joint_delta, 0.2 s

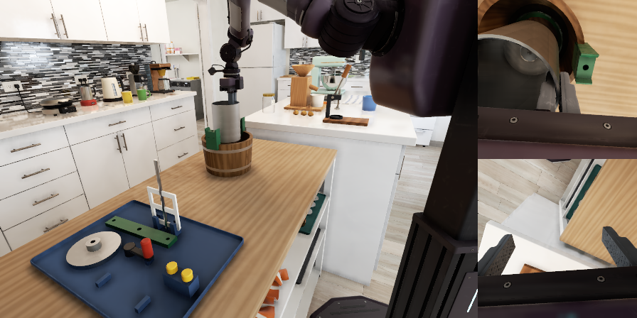R joints 165 13 -130 116 -39 58 -166, 374 -36 426, 0 0 -100, 0 100 0, 110. L joints -43 133 17 83 -58 33 -6, 513 464 246, 0 1 -100, 84 -54 0, 4. Torso joints 814. Base. Camera -503 495 440, 92 -4 -38, -6 -100 -3

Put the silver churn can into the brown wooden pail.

R500501500501500500500500 L433491511495549465522496 B500500500
